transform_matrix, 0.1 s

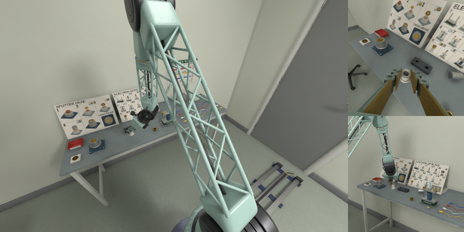R 814 140 121, 54 38 -75, 57 -82 0, 33. Base. Camera 56 168 776, 69 -39 -61, -49 -87 0
matrix: 0.614 0.573 0.542 0.814 0.426 -0.819 0.383 0.140 0.664 -0.004 -0.748 0.121; gripper: 0.033
base: 0.000 0.000 0.000

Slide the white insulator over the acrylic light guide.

matrix: 0.647 0.504 0.572 0.823 0.375 -0.864 0.337 0.090 0.664 -0.004 -0.747 0.146; gripper: 0.000
